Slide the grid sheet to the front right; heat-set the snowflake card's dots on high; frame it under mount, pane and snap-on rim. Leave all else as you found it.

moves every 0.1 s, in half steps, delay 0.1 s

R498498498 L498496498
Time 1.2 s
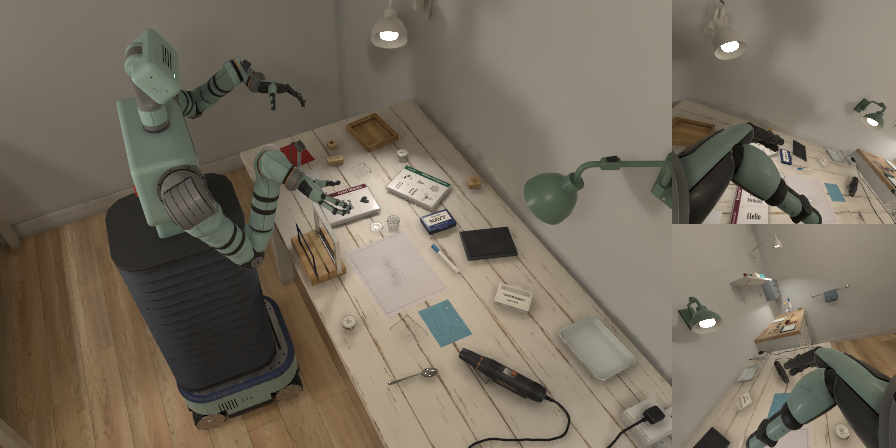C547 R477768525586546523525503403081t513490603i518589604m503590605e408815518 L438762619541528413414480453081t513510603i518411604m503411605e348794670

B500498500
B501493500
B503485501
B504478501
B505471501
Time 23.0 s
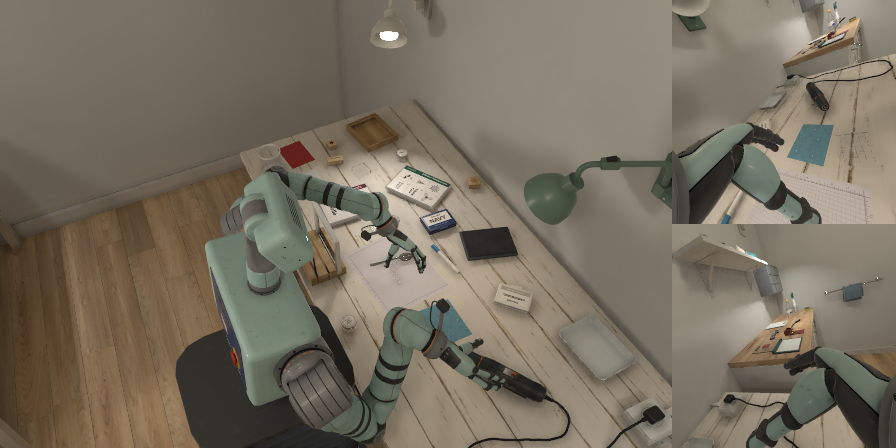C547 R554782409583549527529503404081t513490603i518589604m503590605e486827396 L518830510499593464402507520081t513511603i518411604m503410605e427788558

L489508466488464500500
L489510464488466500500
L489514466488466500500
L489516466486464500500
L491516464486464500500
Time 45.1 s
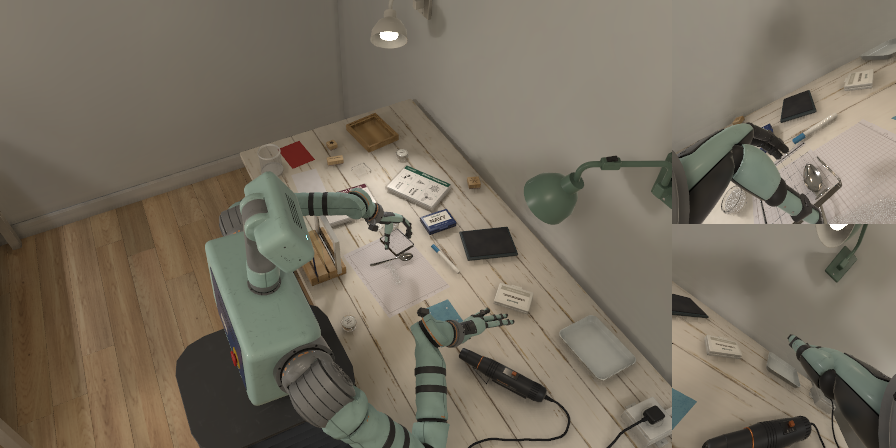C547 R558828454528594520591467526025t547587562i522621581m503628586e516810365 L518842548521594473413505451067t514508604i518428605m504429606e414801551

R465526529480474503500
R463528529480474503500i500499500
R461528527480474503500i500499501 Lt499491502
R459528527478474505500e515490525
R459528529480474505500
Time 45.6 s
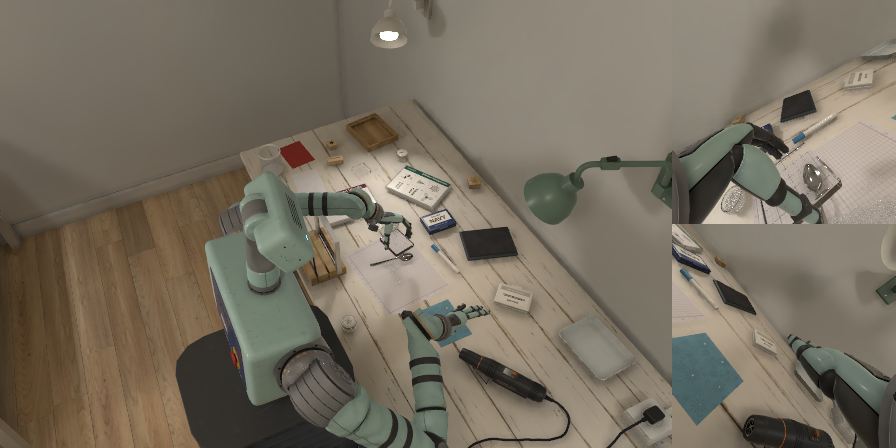C547 R548837462522597506582478553025t547587562i522621581m503628586e519809372 L518842548521594473413505451067t513508604i518428605m504429606e414801551

R461528529480474505500
R459530529478472503500
R457532529478472503500
R461534527480474505500
R467536523484478503500
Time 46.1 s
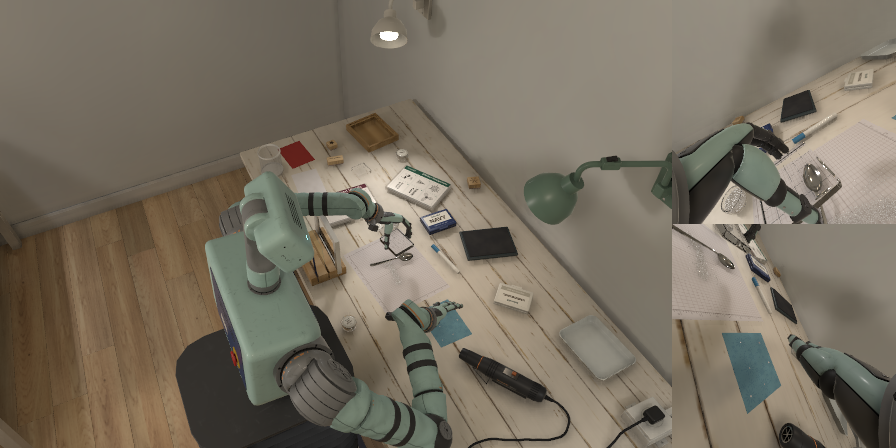C547 R537847470518598491565495576025t547587562i522621581m503628586e520808381 L518842548521594473413505451067t513508604i518429605m504429606e414801551

R477538515490486502500
R488538508496492502500e500500514
R494536500498496502500e500500506
R498528498e496504502
R498516498e496504502
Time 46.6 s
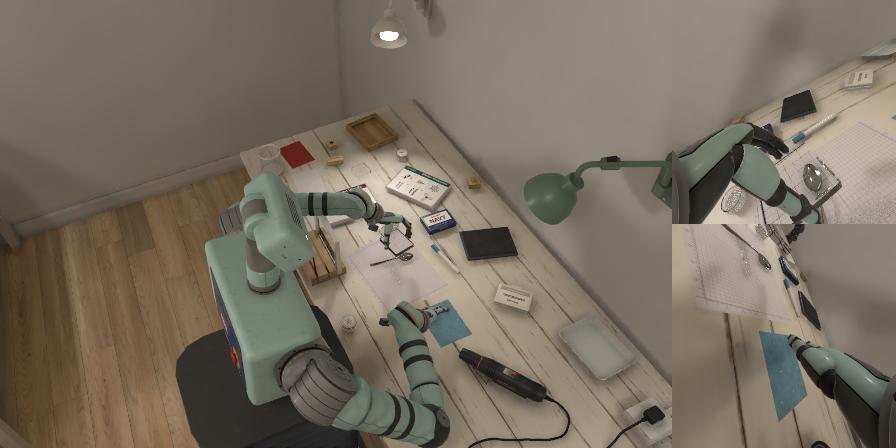C547 R534857472518597486559500580025t547587562i522621581m503628586e519809385 L518842548521594473413505451067t513508604i518429605m504429606e414801551

R498504498
hold
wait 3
R498494496 L500496496
hold
hold
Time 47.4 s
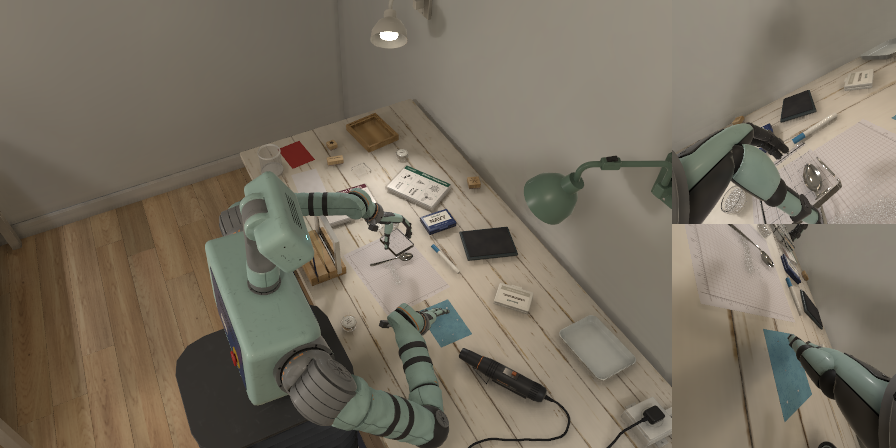C547 R534858472518597487559500580025t547587562i522621581m503628586e519809385 L518842548521594473413505451067t513508604i518429605m504429606e414801551

hold
R500504496
R500516494
R498526492
R498526492
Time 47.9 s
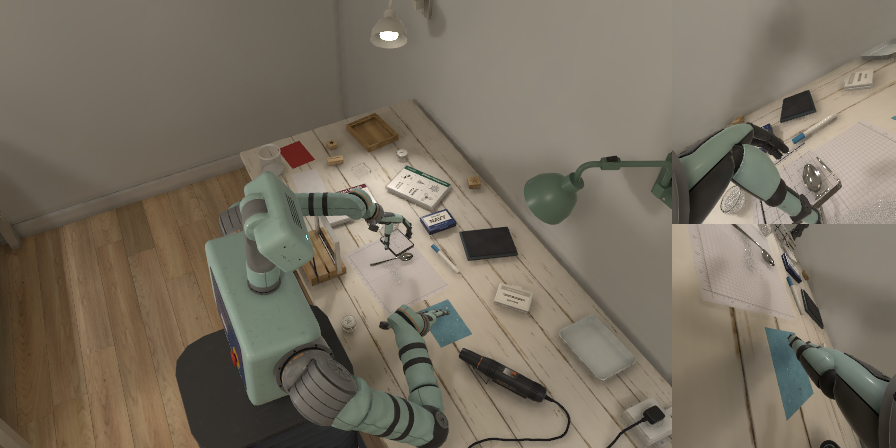C547 R534861471518597486560500580025t547587562i522621581m503628586e518810384 L518842548521594473413505451067t513508604i518429605m504429606e414801551

R500512492
Lt501491502m499503500
R498498498
R498500498
R498502498
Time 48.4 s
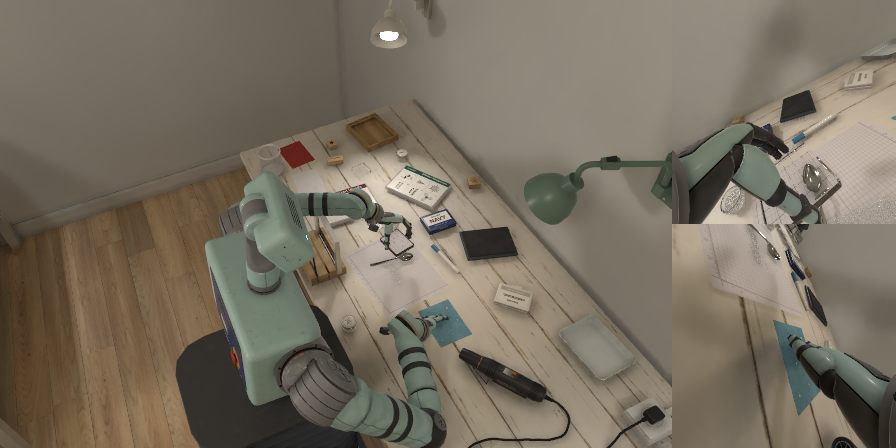C547 R534864470518597487559500580025t547587562i522621581m503628586e518810384 L518842548521594473413505451066t513508604i517428605m503429606e414801551

hold
hold
Rm501500500
hold
R500498498
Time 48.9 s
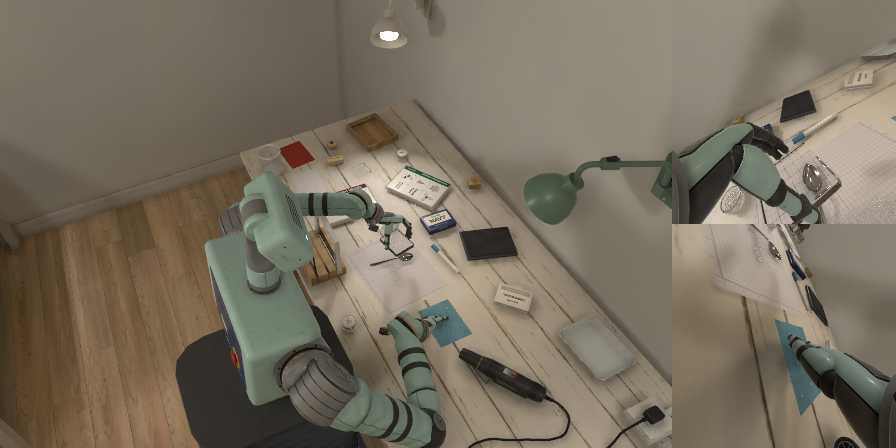C547 R534864470518597487560500580025t547587562i522621581m503629585e518811384 L518842548521594473413505451066t513508604i517428605m503429606e414801551

R500502498
R498504498
R498504498
R500504498
R500504498i501499502m501499502
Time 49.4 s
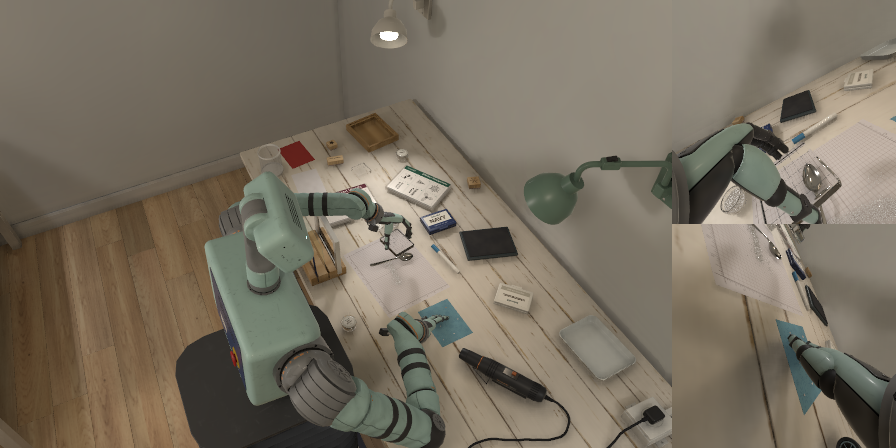C547 R534865471519597487560499580026t547587562i522621580m503630584e517811384 L518842548521594473413505451066t513508604i517428605m503429606e414801550

R500504496m502498503
R498504496i501498503
Ri501499502m502496504
R500504498i501498503m502497504
Ri501497503 Lt499492502m501504499
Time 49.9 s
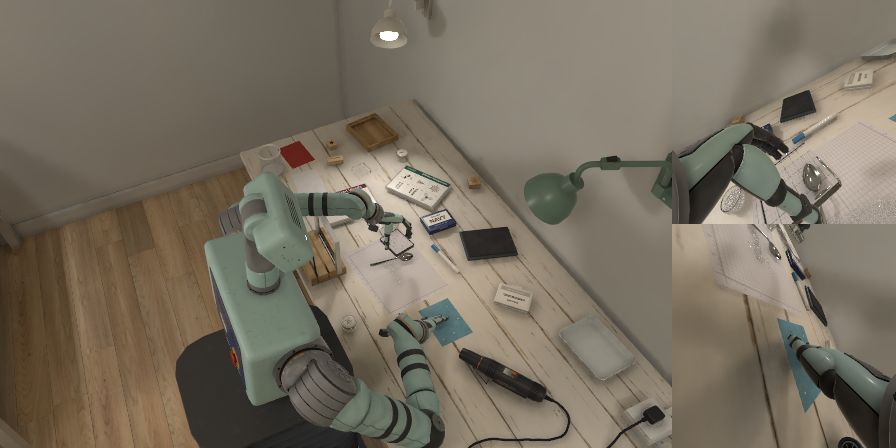C547 R534866471519597488560498580027t547587562i522622579m503631583e517811383 L518842548521594473413505451066t513508604i517428605m503429606e414801551

Rm502496504
Ri502498502m501495505
Ri502496504
R510504498
R524504501
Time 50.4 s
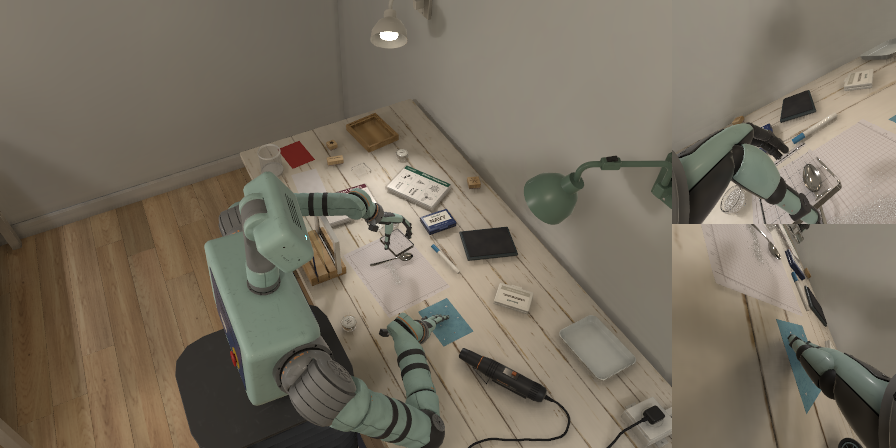C547 R534866471519597488559498580026t547587562i522622580m504630584e517811384 L518842548521594473413505451067t512508604i517429605m504429606e414801550

R538506503i501496504m500495506
R550506504494502504500 L500496498
R556506506m499494506
R556508506i501497503m499494507
R556508504494502504500m498494507
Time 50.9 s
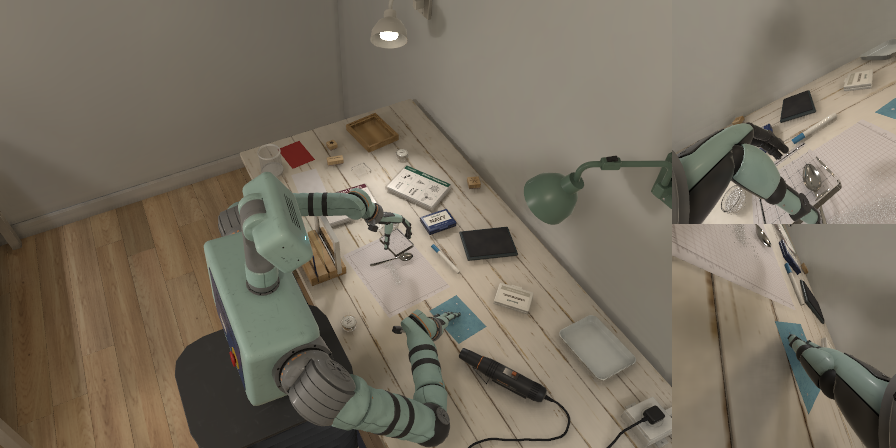C547 R546865473519597488559498580026t547587562i523621580m505630584e521806387 L518842548521594473413506451067t512508604i518429605m504429606e414801550

R554510504i500498503
R546508504m498493508e515478529
R532508499m498492508
R518508497i501495506m498492508 Lt501491502
Ri501494507m498492509
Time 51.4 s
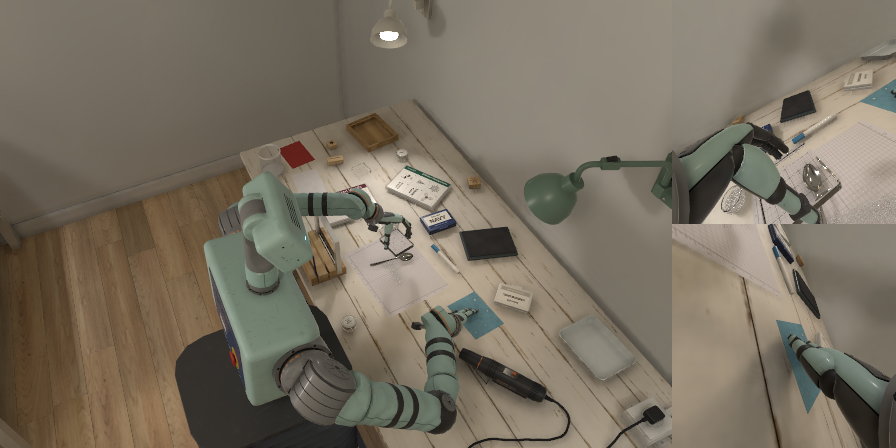C547 R557866475519597488559498580027t547587562i522622579m504631583e524803391 L518842548521594473413506451067t512508604i518429605m504429606e414801550

Rm498492509
Rm498491509
R502510494492502506500i501494506
Ri501494506m498491509
R502510492
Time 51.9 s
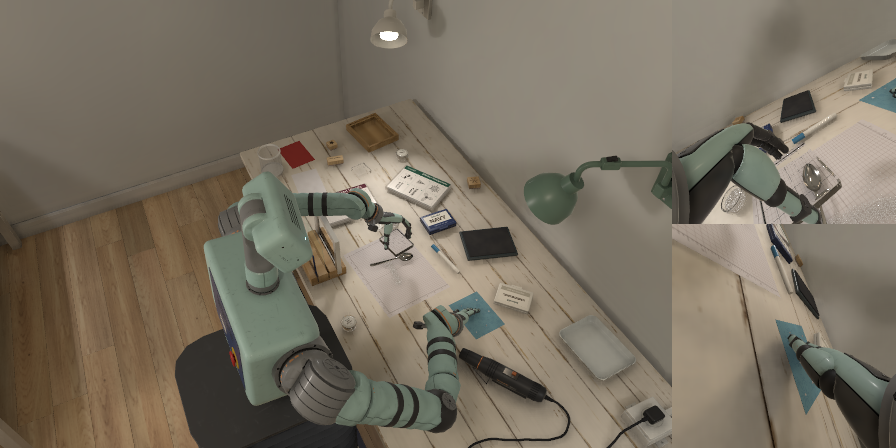C547 R557865476519597488559498581025t547587562i522621581m504629585e524802391 L518842548522594473413506451066t513508604i518429605m504429606e414801550

hold
R502506492
R502498492
R502484492
R498470494i502496505
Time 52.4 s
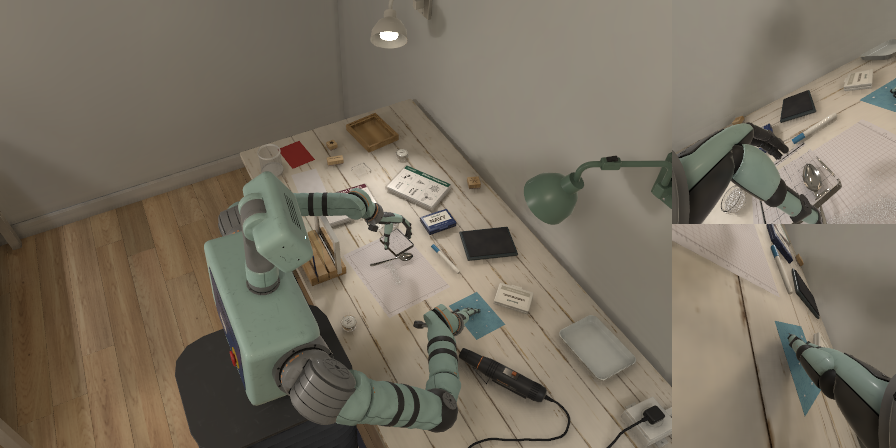C547 R557864475519597487559499581023t547587562i522618583m503627588e525802391 L518842548521594473413505451066t513508604i518429605m504429606e414801551

R486460500496498504500i501499501m499496504
R468458507498492502500i500503497m501504496
R437470520498484500500i499504495m501507493
R411486529496476502500i499504496
R399494531496472502500m501504496e491508522
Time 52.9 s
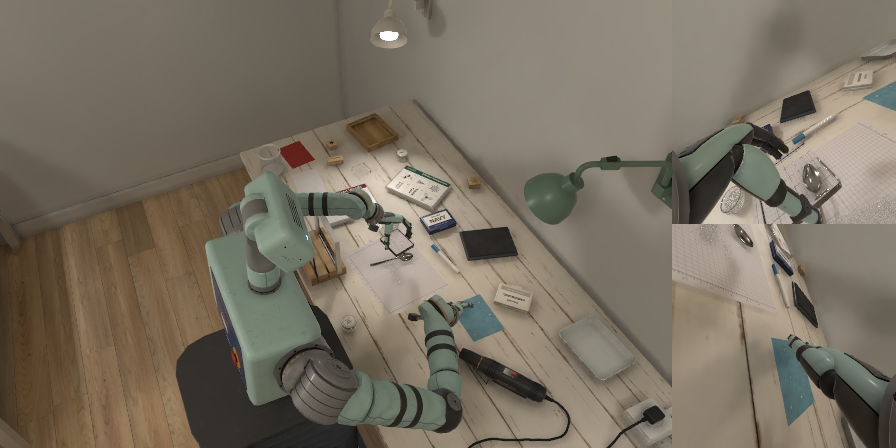C547 R547856478519597486552502585023t547587563i523619583m503626588e525801391 L518842548521594473413505451066t513508604i518429605m504429606e414801551

R395496528498472502500e489508522
R393494524500472502500e485512522
R395494520500472500500e483512521
R413504517500476502500i500500499
R438514510500482502500
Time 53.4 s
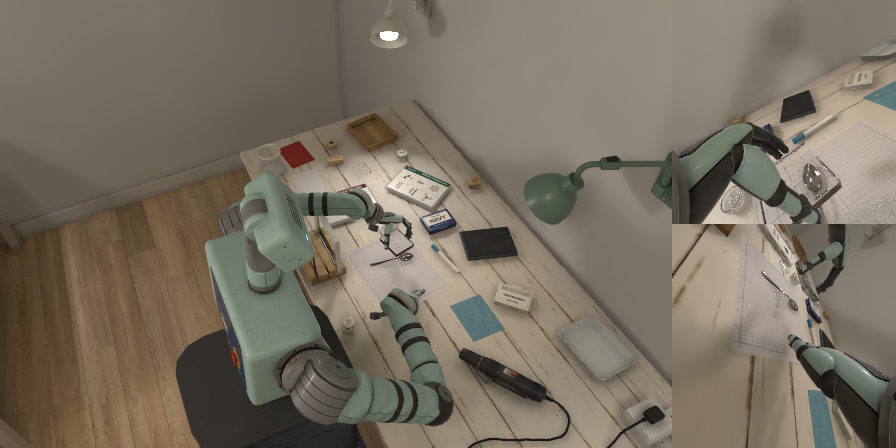C547 R519856486522597490527504596025t547587562i523621582m504629585e521805397 L518842548521594473413505451066t513508604i518429605m504429606e414801551

R466522503
R488524500
R498514498500498500500
Ri500500501
hold
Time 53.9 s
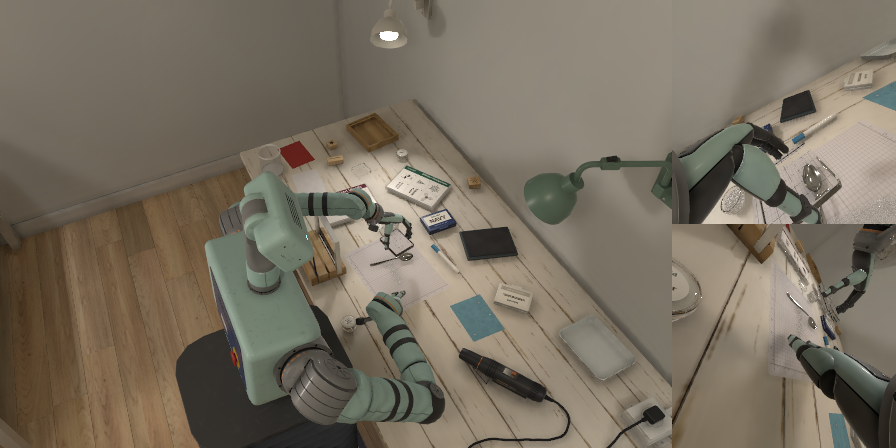C547 R513861488522597491521504598025t547587562i523621581m504629585e519807398 L518842548521594473413505451066t513508604i518429605m504429606e414801551

hold
R498500498
R498512500i500500499
R498524500
R498520498i500500499
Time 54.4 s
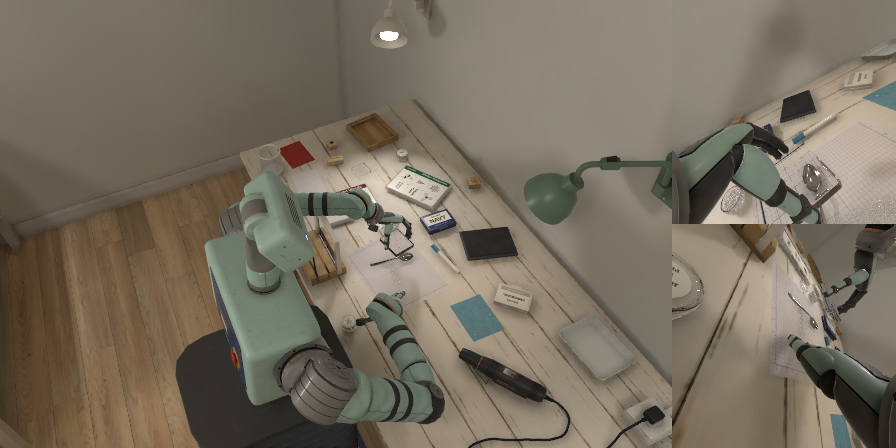C547 R513863488522597491521504598025t547587562i523620582m504629585e518808398 L518842548521594473413505451066t513508604i518429605m504429606e414801551

R498510498i500500501
Rm501497503
hold
Ri502497504m502496505
Ri502496504m502496505
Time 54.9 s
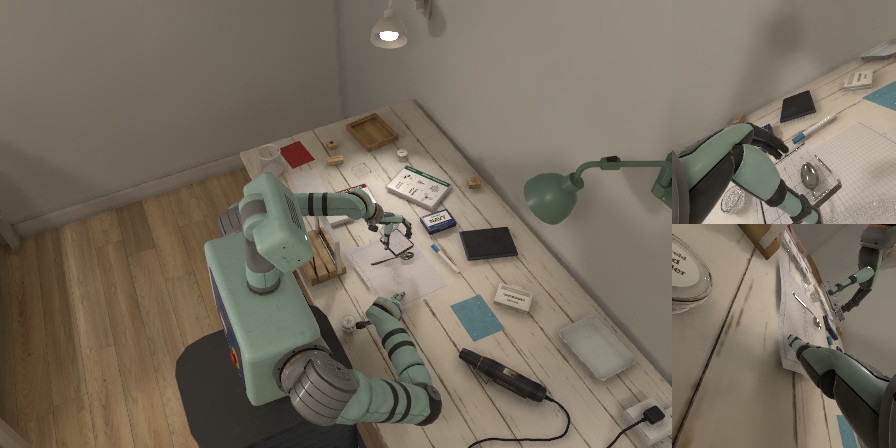C547 R512865488522597493521502598027t547587562i521623579m503631583e517808398 L518842548521594473413505451066t513508604i518429605m504429606e414801551

R500502496i502496505m502495506
Ri502496504
Rm502495506
Ri502496504m502494506
R500504496i502495505
